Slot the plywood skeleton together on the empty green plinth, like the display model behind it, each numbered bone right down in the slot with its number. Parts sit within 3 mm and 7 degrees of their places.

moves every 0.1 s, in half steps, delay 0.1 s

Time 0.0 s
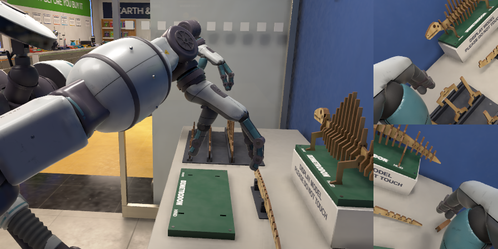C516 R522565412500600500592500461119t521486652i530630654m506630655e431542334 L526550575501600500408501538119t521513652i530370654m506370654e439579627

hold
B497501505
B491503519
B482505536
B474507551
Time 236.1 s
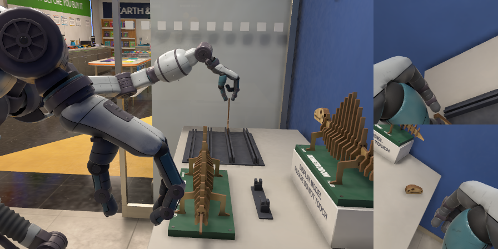C516 R481561351500600499600500493050t522523653i530593655m506594654e355549319 L553573627507600500401507486004t521459653i524424655m509446593e420564645

hold
hold
Lt500498500i500503500
Lt500495500i500506500
hold
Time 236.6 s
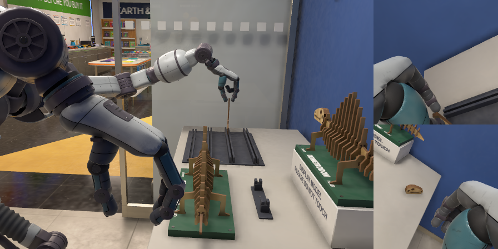C516 R481561351500600499600500493050t522523653i530593655m506594654e355549319 L553573627507600500401507486002t521459653i524426655m509446593e420564645

Lt500495500i501506500
Lt500495500i501506500
Lt500498500
Lt501497499i501505498
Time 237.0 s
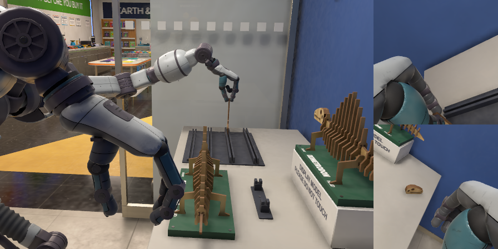C516 R481561351500600499600500493050t522523653i530593655m506594654e355549319 L553573627507600500401507486000t521454654i524431656m509446593e420564645

Lt501494497i501508496m500500497
Lt501491497i501508497m500501496
L500498500t501490497i501508497
L500496500m500500496
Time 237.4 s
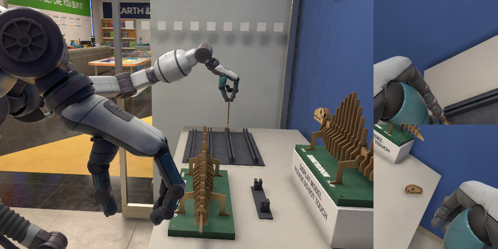C516 R481561351500600499600500493050t522523653i530593655m506594654e355549319 L553573627507600500401507486000t521454653i525432655m509446590e420564645

L500490500i501509497m500500496
L500482500t501492498m500500496
L500474500m500500496
L499466497
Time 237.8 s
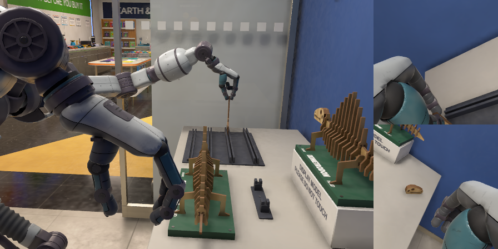C516 R481561351500600499600500493050t522523653i530593655m506594654e355549319 L553570627507600500401507486000t521453653i525432655m509447585e421563645

L496454485500502500500m500500496
L492444468500504500500
L488440442500514500500
L482440422500522500500m500499498e517480490
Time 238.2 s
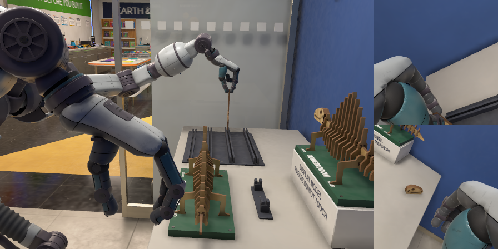C516 R481561351500600499600500493050t522523653i530593655m506594654e355549319 L552560622507600500401507489000t521453653i525432655m509447581e423561643

L477448412499528502500e516484489
L477452407500534500500e519488486
L477456403498536499500m500498499e522492484
L475460402497536501500e526494481
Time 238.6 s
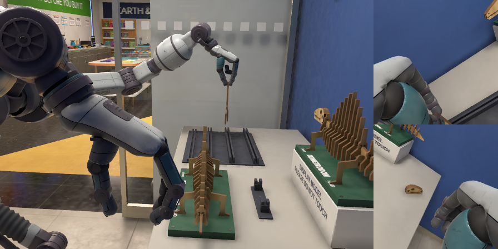C516 R481561351500600499600500493050t522523653i530593655m506594654e355549319 L548550605507600499401507508000t521453653i525432655m509446579e427558641

L475464402497536501500e529494478
L477466398497536501500e534494473
L477464398497536501500e534492471
L476466400497536501500e539492467
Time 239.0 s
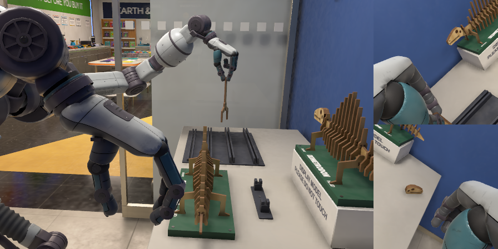C516 R481561351500600499600500493050t522523653i530593655m506594654e355549319 L542541581507600496407508537000t521453653i525432655m509444578e433556636

L476468400497536501500e540494463
L475468397498536499500e541492461
L475472397498536499500e543492457
L475472397497536501500e545492452
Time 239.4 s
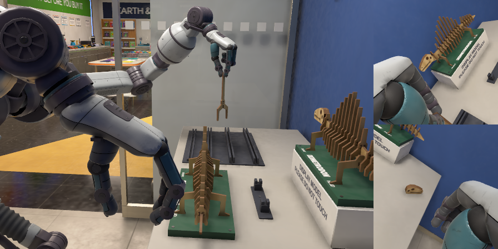C516 R481561351500600499600500493050t522523653i530593655m506594654e355549319 L536534559507600494420509560000t521453653i525432655m509444578e441554629

L477470398497536501500e543486451
L477472398499534502500
L475472397500534500500
L475472397498536499500
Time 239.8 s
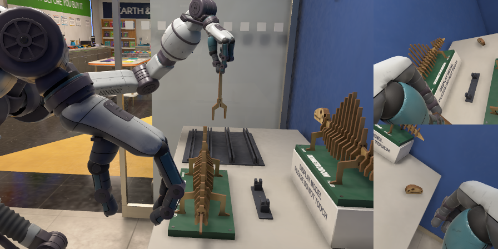C516 R481561351500600499600500493050t522523653i530593655m506594654e355549319 L531528537504600492439509579000t521453653i525432655m509444578e451552618

L477472398497536501500t502491497
L477472398497536501500
L475472397500534500500e540476428
L475472397500534500500e536472428
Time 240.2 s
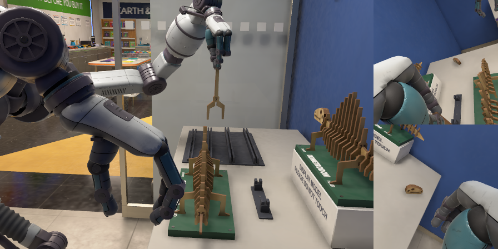C516 R481561351500600499600500493050t522523653i530593655m506594654e355549319 L526522515503600491462510592000t521453653i525432655m509444578e460549603

L475470397498534499500
L476472400498530499500
L476472400500522500500
L475474397499514502500
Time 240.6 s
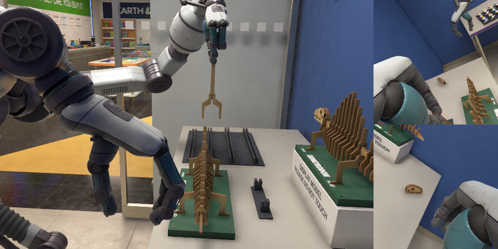C516 R481561351500600499600500493050t522523653i530593655m506594654e355549319 L520516493501600490485510598000t521453653i525432655m509444578e468543587

L475476402e518472434
L478488410498502499500e512482448
L482514431
L488546453
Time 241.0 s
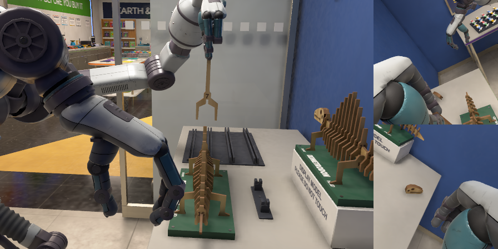C516 R481561351500600499600500493050t522523653i530593655m506594654e355549319 L516512474500600490489510599000t521453653i525432655m509444578e472538572

L495580476
L500598491
L500608500e495574533
L499608502e492568534
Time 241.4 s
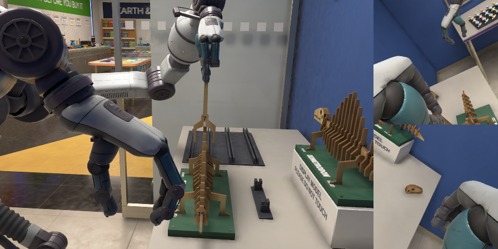C516 R481561351500600499600500493050t522523653i530593655m506594654e355549319 L514529467500599490489510599000t521453653i525432655m509444578e473549572

L499602502
L500592500
L500570500
L500544500
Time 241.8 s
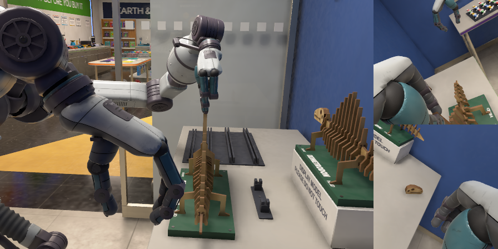C516 R481561351500600499600500493050t522523653i530593655m506594654e355549319 L514551467500599489489511599000t521453653i525432655m509444578e471563578

L500520500
L500508500
hold
hold
L500504500503500499500
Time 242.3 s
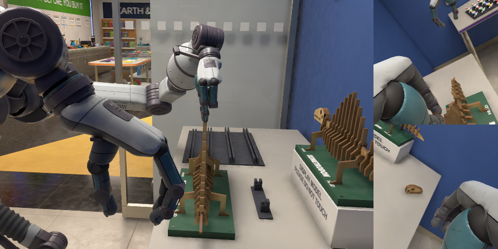C516 R481561351500600499600500493050t522523653i530593655m506594654e355549319 L514555467500599489489511599000t521453653i525432655m509444578e470567579

L499506502505500498500
L499508502
L500508500
L502512501
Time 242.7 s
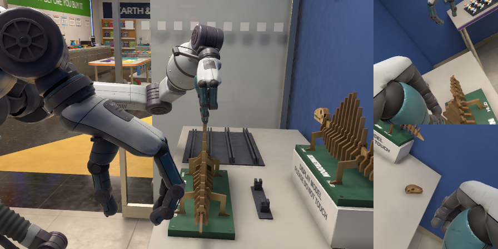C516 R481561351500600499600500493050t522523653i530593655m506594654e355549319 L514556468501600492489508599000t521453653i525432655m509444578e470567579

L502516501
L500518500
L500518500
L500514500
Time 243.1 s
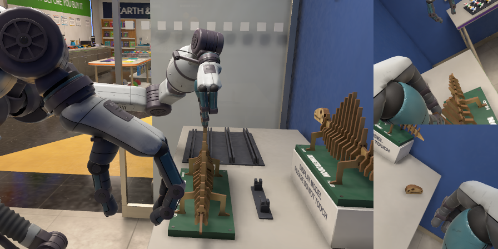C516 R481561351500600499600500493050t522523653i530593655m506594654e355549319 L514559468501600492489508599000t521453653i525432655m509444578e469569580

L500510500
L500506500
Lt502492498
hold
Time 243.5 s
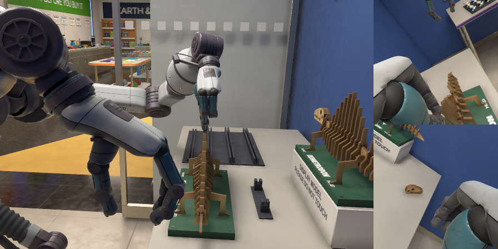C516 R481561351500600499600500493050t522523653i530593655m506594654e355549319 L514562468501600492489508599000t521453653i525432655m509444578e469571580

hold
Lt501496499i501504499
L499500497t500500499i500499500
Lt500501500
hold
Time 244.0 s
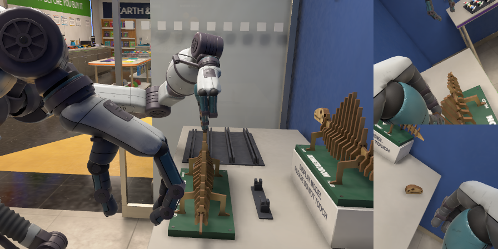C516 R481561351500600499600500493050t522523653i530593655m506594654e355549319 L514562468501600492489508599000t521454653i525431655m509444578e469571580

L501498498t500501500i500499500
Lt500501500
L500498496t500505500i499495500m500500501
L500498496i499494499m500499504
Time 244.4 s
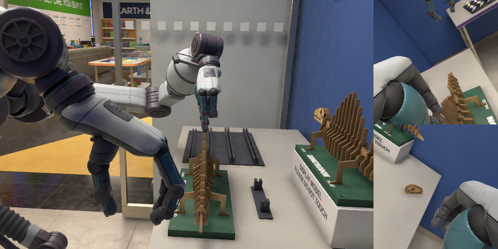C516 R481561351500600499600500493050t522523653i530593655m506594654e355549319 L514561467501600492489508599000t521455653i525430655m509444578e469571580

L499496497m500502508
L500492500t501501500i500498500m500502510
L500478500m500501506
L500464504t500499500m500499504
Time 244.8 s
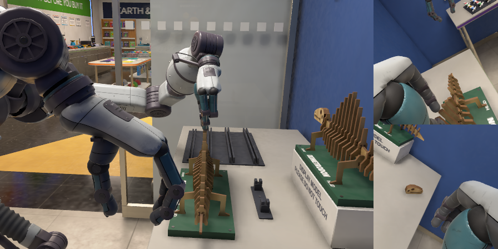C516 R481561351500600499600500493050t522523653i530593655m506594654e355549319 L514560466501600492489508599004t521460653i524424655m509445586e470570579

L499462523m500500503e499474513
L495468546m500501504
L494474574500498500500
L494482593499494502500
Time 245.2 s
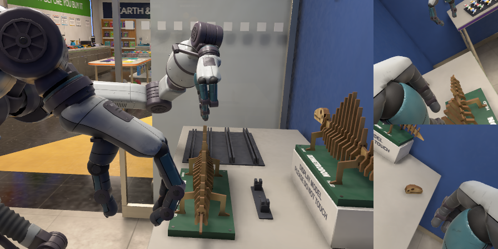C516 R481561351500600499600500493050t522523653i530593655m506594654e355549319 L514553471501600492489508599003t521459653i524425655m509446591e469566582

L495484602501486503500
L492488603504478502500e465488581
L492486603505474502500
L492488603505472502500
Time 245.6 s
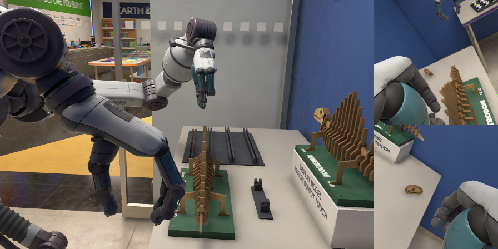C516 R481561351500600499600500493050t522523653i530593655m506594654e355549319 L512550493501600492479508597003t521459653i524425655m509446593e463565598

L493490602504472502500
L495492602503472503500
L494492604503472503500e446488573
L492494603505474502500e445486570
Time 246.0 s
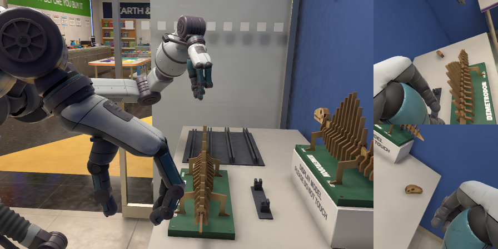C516 R481561351500600499600500493050t522523653i530593655m506594654e355549319 L511547515501600495459505591003t521459653i524425655m509446593e452564615

L492492603505474502500e446486564
L493492602504474502500e442488562
L493492602504476502500
L494494604504482502500
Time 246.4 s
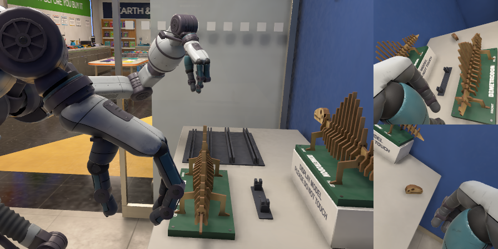C516 R481561351500600499600500493050t522523653i530593655m506594654e355549319 L509546537501600498441502581003t521459653i524425655m509446593e440561629

L494494604502490501500
L494492604
L492492603
L492492603e446490538
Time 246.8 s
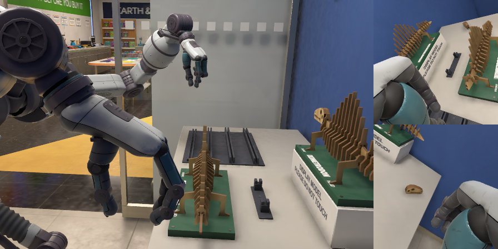C516 R481561351500600499600500493050t522523653i530593655m506594654e355549319 L507544560500600499435501576003t521459653i524425655m509446593e427561640

L494494600e451488533
L495494592e455488528
L496496570e470494518
L496496549e483496510
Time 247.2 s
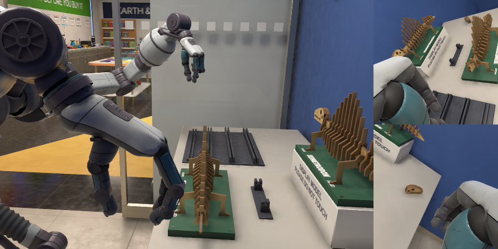C516 R481561351500600499600500493050t522523653i530593655m506594654e355549319 L506543582500600499435501576003t521459653i524425655m509446593e416559648

L499500523e491498505
hold
hold
hold
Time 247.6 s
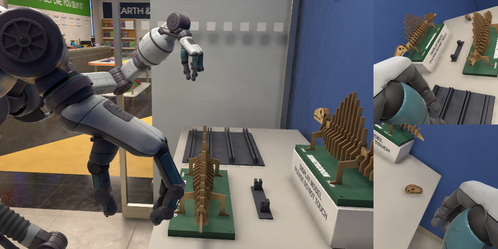C516 R481561351500600499600500493050t522523653i530593655m506594654e355549319 L505542588500600499435501576003t521459653i524425655m509446593e413559649

hold
R502500501
R507500503498496499500
R516502507496492498500
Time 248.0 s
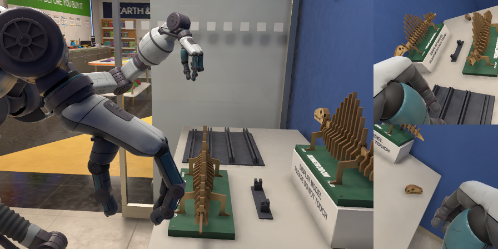C516 R481561351500600499600500493050t522523653i530593655m506594654e355549319 L505542588500600499435501576003t521459653i524425655m509446593e413558649

R526502511495488498500
R533502514493484497500e528498501
R540502518490480493500e529492504 Le497496503
R545500522488478493500e534490502
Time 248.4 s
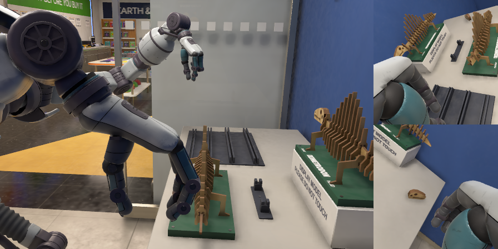C516 R488561353503600495600498503050t522523653i530593655m506594654e360549319 L505542588500600499435501576003t521459653i524425655m509446593e413558649

R549496523484476491500e540490504
R554494526482474492500e541484507 Le506504496
R556494527482474492500e542480508 Le506510496
R555488528480474491500e542476509 Le503506499
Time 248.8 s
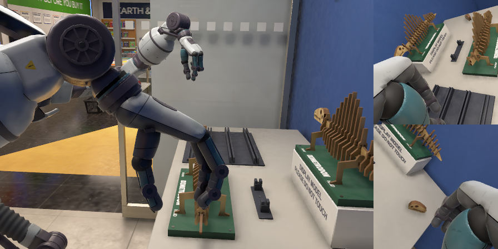C516 R499560358510598484597494522050t522523653i530593655m506594654e368546320 L505542588500600499435501576003t521459653i524425655m509446593e413558649

R554486526478474490500e539474511
R551482524478474490500e536470512
R548482521478476490500e530468511
R543482517478480490500e530472511
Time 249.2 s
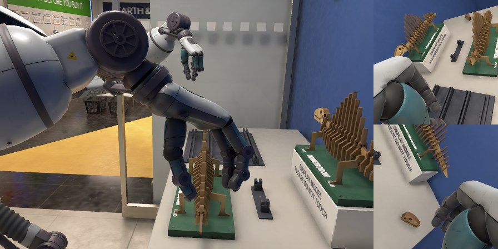C516 R511557363520594471591493542050t522523653i530593655m506594654e378540323 L505542588500600499435501576003t521459653i524425655m509446593e413558649

R537482514480482491500e524472510
R532482512482484492500e518470510
R525484509485488494500e516476509
R518486508489490495500e510482507
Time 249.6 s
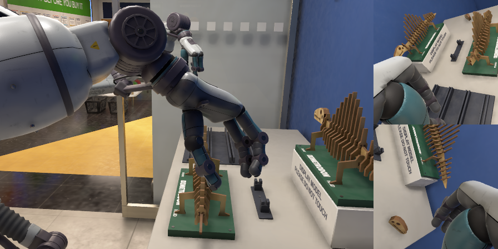C516 R519553365530587461584495554050t522523653i530593655m506594654e383534325 L505543588500600499435501576003t521459653i524425655m509446593e413559649

R512492503493494497500
L500500500
R502500501
hold
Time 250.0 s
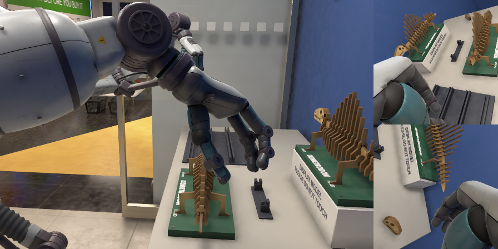C516 R522551366533585458582496557050t522523653i530593655m506594654e385531326 L505542588500600499435501576003t521459653i524425655m509446593e414559649

hold
R529538504
R559574506
R574594506501498503500e552512516
R574592506505498504500e555510520
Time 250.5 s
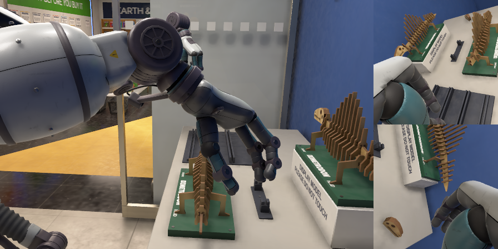C516 R527559367533585458582496557050t522523653i530593655m506594654e389533327 L505542588500600499435501576003t521459653i524425655m509446593e414559649

R570590504512500507500e558512523
R567590505518500510500e560516526
R570588504516498509500 Le503498499
R570590504512498507500
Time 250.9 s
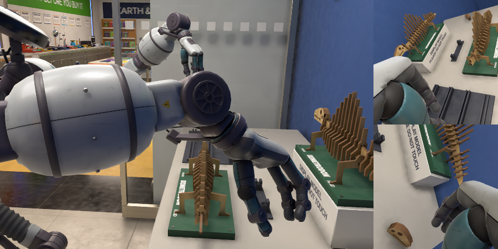C516 R542578368527590465582497557050t522523653i530593655m506594654e402535332 L505542588500600499435501576003t521459653i524425655m509446593e414559649

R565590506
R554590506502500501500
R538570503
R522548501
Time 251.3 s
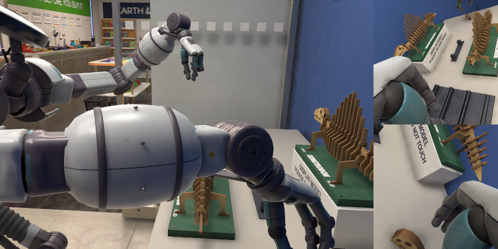C516 R556598369523593471582498557050t522523653i530593655m506594654e415541339 L505542588500600500435500576003t521459653i524425655m509446593e413558649

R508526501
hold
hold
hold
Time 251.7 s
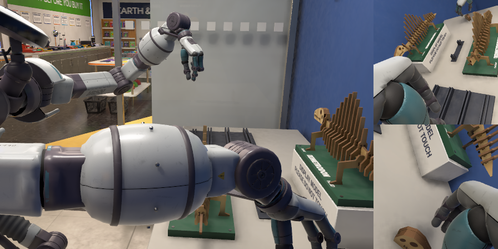C516 R559604370524592470582497557050t522523653i530593655m506594654e418544340 L505542588500600499435501576003t521459653i524425655m509446593e413558649

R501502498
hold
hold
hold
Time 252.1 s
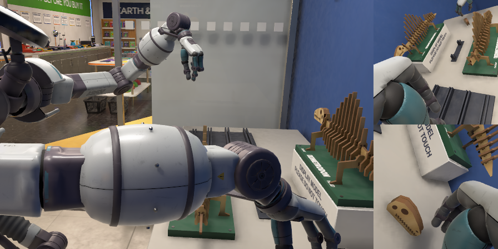C516 R559605369524592470582497557050t522523653i530593655m506594654e417544340 L505542588500600499435501576003t521459653i524425655m509446593e413558649

R500488539500504500500
R500478574500510500500e519472517
R501482583498512499500 Le500498500
R503494569498510499500
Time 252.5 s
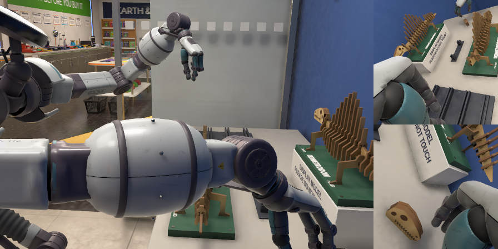C516 R559603377523593470584497554050t522523653i530593655m506594654e419542342 L505542588500600500435500576003t521459653i524425655m509446593e413558649

R499518541e513500510
R503516519e507496505 Le500498500
R499516506
hold
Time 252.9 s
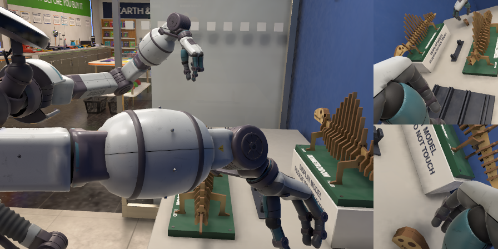C516 R559603387522592468586497551050t522523653i530593655m506594654e423540345 L505543588500600499435501576003t521459653i524425655m509446593e414559649

hold
hold
R501502498
hold
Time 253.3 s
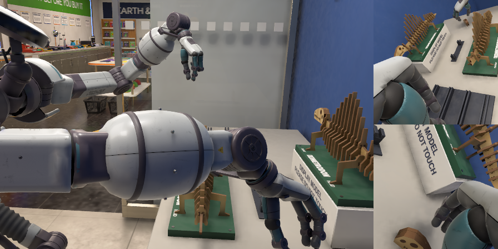C516 R559604388522592468586497551050t522523653i530593655m506594654e423540345 L505542588500600499435501576003t521459653i524425655m509446593e413558649

hold
hold
R500522500t500503501i500496500m500497501
R502542501501500498500t500505501i500495500m500496501
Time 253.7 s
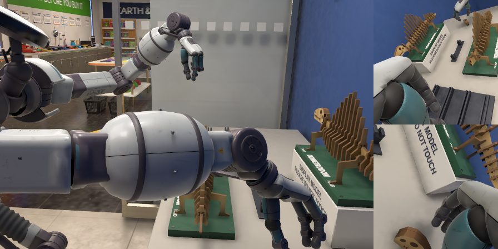C516 R559604387522592468586497551050t522523653i530593655m506594654e423540345 L505542588500600499435501576003t521459653i524425655m509446593e413558649

R502550501t500505500i500495500m500496500
R500542500t500505500i500494500m500494500
R500526500t500505500i500495500m500494500e502506501
R500508500i500494500e500498500
